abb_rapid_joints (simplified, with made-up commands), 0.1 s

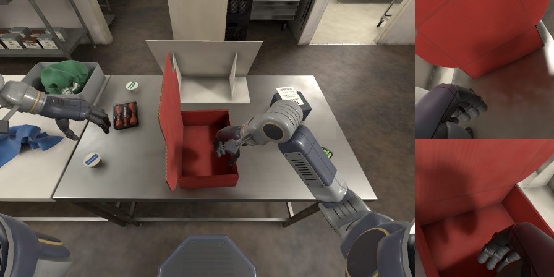R joints 39 38 -66 118 46 -96 17, 380 -52 108, -21 5 -98, 78 62 -13, 29, tips 15 24 125, 21 69 125, 4 68 125, -13 69 121, -27 72 109. L joints 76 67 -65 83 98 -95 -64, 438 359 154, 0 -1 -100, -35 94 -1, 75, tips 15 -2 124, 21 -92 125, 4 -92 125, -13 -92 121, -27 -90 109. Torso joints 514. Base. Head 0 55. Camera 105 1 604, 57 0 -82, 0 -100 0
T_ROB_R: MoveAbsJ [39.1,38.3,-66.0,118.2,45.6,-95.6,17.4], v10, fine, tool0;
T_ROB_R: g_MoveTo 29.5;
T_ROB_R: Set_thumb [14.7,24.2,124.5];
T_ROB_R: Set_index [21.0,68.8,125.2];
T_ROB_R: Set_middle [4.1,68.5,124.9];
T_ROB_R: Set_ring [-13.0,69.3,121.2];
T_ROB_R: Set_little [-27.2,71.5,108.8];
T_ROB_L: MoveAbsJ [75.6,67.3,-65.3,83.4,98.4,-95.1,-63.8], v10, fine, tool0;
T_ROB_L: g_MoveTo 75.1;
T_ROB_L: Set_thumb [15.0,-1.6,124.4];
T_ROB_L: Set_index [21.1,-91.7,125.4];
T_ROB_L: Set_middle [3.8,-91.7,125.3];
T_ROB_L: Set_ring [-12.7,-92.1,121.4];
T_ROB_L: Set_little [-27.0,-90.4,108.7];
Set_torso [514.2];
Set_base [0.0,0.0,0.0];
Set_head [0.1,55.1];

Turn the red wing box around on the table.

T_ROB_R: MoveAbsJ [39.6,41.1,-64.9,113.6,52.5,-93.2,6.6], v200, fine, tool0;
T_ROB_R: Set_thumb [14.8,24.3,124.5];
T_ROB_R: Set_index [20.9,69.2,125.2];
T_ROB_R: Set_middle [4.1,68.2,125.7];
T_ROB_R: Set_ring [-13.0,69.4,121.2];
T_ROB_R: Set_little [-27.6,72.1,108.9];
T_ROB_L: MoveAbsJ [75.6,67.3,-65.3,83.4,98.4,-95.0,-63.9], v10, fine, tool0;
T_ROB_L: g_MoveTo 75.4;
T_ROB_L: Set_thumb [14.9,-1.9,124.8];
T_ROB_L: Set_index [21.0,-91.3,125.2];
T_ROB_L: Set_middle [3.9,-91.2,125.3];
T_ROB_L: Set_ring [-12.7,-91.9,122.0];
T_ROB_L: Set_little [-27.6,-93.3,107.5];
